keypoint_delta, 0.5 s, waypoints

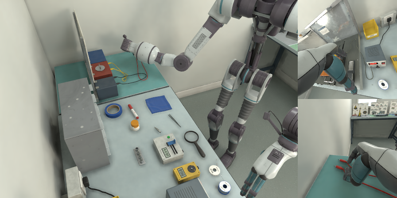R -106 1052 1670, -15 84 53, 97 2 24, 6, tips 24 39 133, 26 77 135, 9 54 92. L 363 768 388, 0 100 0, 70 0 71, 119, tips 21 13 152, 30 -130 154, 6 -130 154. Base. Camera 1088, -1 69 73, 100 2 0

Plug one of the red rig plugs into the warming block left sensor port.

R495511507512501504522500499t500499500m500500500 L500500500i500500500m500500500 B500500500
